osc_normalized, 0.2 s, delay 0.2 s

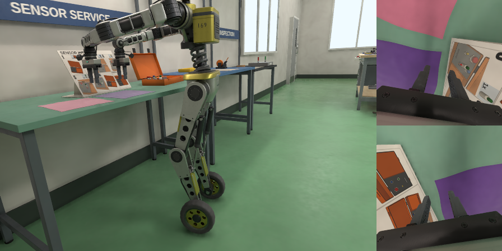R 505 -34 908, 0 0 -100, -96 27 0, 41. L 562 171 908, 0 0 -100, 96 -27 0, 41. Base. Camera -379 1312 1011, 31 -91 -28, -95 -31 -5

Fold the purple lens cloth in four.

[-0.007, 0.009, -0.194, 0.011, 0.030, 0.028, 0.26, -0.041, 0.002, -0.203, 0.014, 0.025, 0.009, 0.26, 0.000, 0.000, 0.000]
